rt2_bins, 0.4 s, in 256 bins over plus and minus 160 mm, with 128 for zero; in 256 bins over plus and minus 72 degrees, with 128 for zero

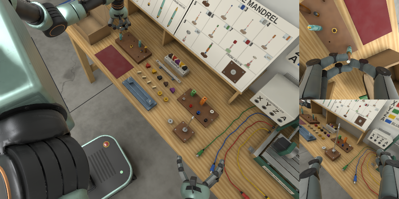R 408 -351 194, 75 55 -36, 66 -65 38, 126, tips 0 -75 146, 12 74 147, -12 74 147. L 511 431 107, 0 4 -100, -93 37 2, 0, tips 0 8 130, 12 -11 132, -12 1 128. Base. Camera 170 -336 927, 27 35 -90, 84 -54 4

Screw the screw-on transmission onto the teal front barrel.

0 128 128 128 128 128 128 0 128 128 128 128 128 128 128 128 128 129 128 130 128 128 128 255 128 128 128 128 128 128 128 128 128 128 128 128
